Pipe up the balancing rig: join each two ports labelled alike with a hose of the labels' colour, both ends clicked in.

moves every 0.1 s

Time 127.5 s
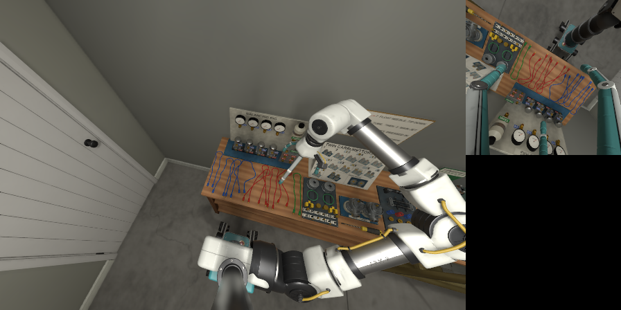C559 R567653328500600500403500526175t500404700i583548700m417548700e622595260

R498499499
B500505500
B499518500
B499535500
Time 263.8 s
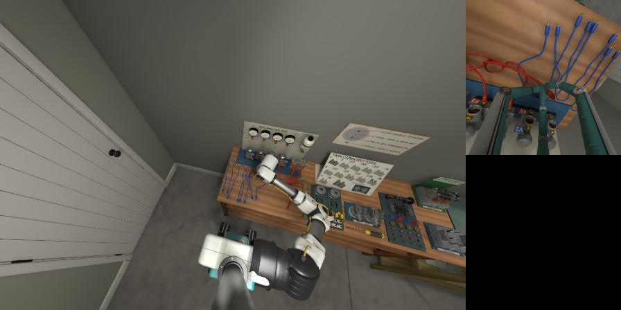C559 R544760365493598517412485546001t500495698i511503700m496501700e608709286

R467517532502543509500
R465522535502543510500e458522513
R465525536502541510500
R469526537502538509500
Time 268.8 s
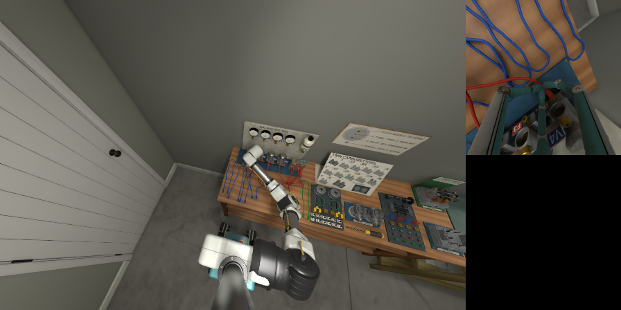C559 R531780403491596527485472595002t500493698i511499700m496498700e576717302

R503496519
R504495518
R503495514502501500500t500528488
hold
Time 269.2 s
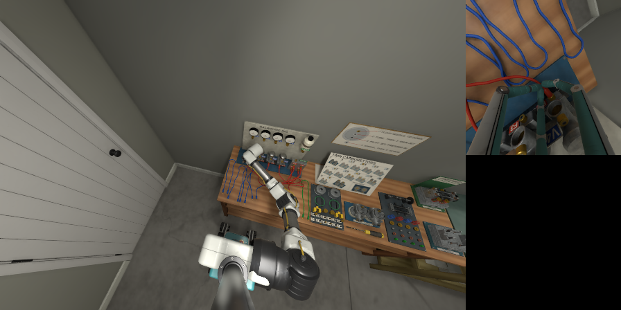C559 R531780406491596526486473595006t500490699i511495700m496495699e575716304

hold
hold
R501496506
R500497501
R498499497
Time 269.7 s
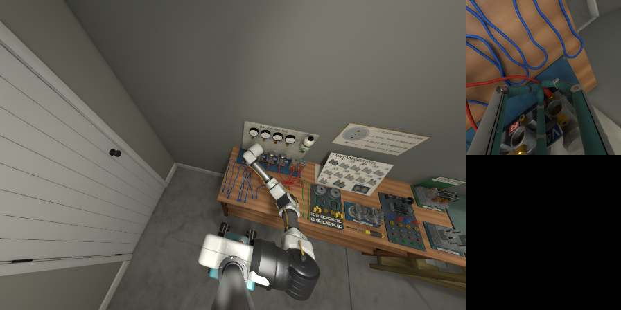C559 R531780405491596526486473595006t500490699i511496700m496495699e575716304

R498500494i461489480m533487481
R498500494t500521492i471493486m524492487
R498500495t500504498i489504495m504504496
Rt500492501i503510499m490511500
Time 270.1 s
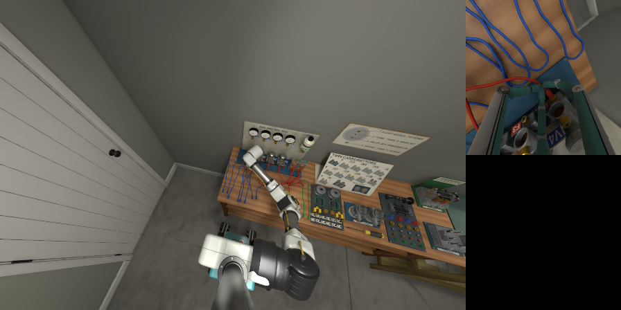C559 R530780403491596527486472595002t500493698i511499699m496499699e576718300

Rt500489502i504511500m488511501
Rt500487503i504511501m488509502
Rt500490502i503503501m496503501
Rt500493501
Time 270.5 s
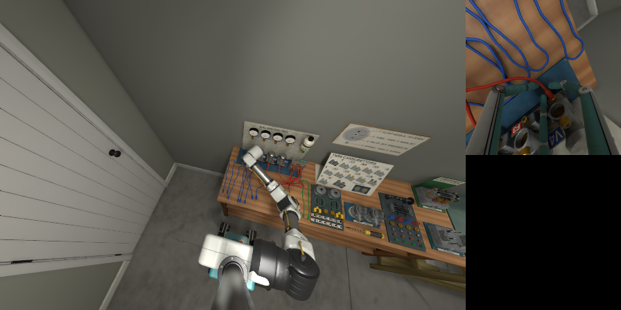C559 R530781402491596528486471595025t500481700i515510699m483510700e576718300

Rt500497500i500499500m501499500
hold
R499498498t500500501
R499495497t500501500
R498491494t500501500
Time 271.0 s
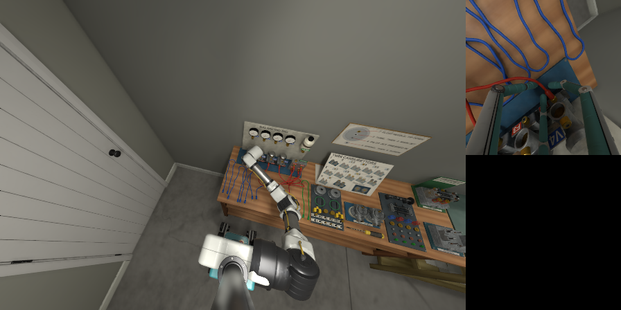C559 R530780402491596528486471595025t500480700i516510700m484509700e576718299

R497485488t500501500
R496478481t500501500e513501494
R496471471500497499500
R498468463499494498500
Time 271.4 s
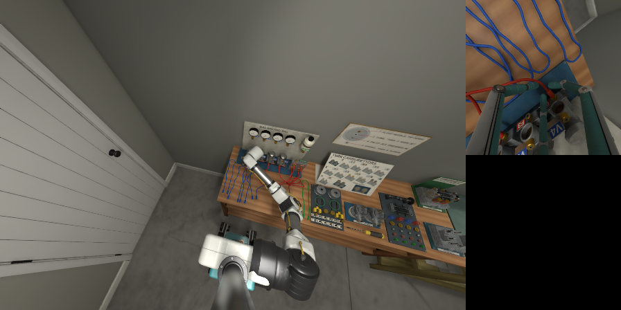C559 R530775397491596528486471595024t500482700i516510700m484509700e579719297

R503469457499488497500
R509474454498482495500t500501500
R518480456498474493500
R526486459497468492500
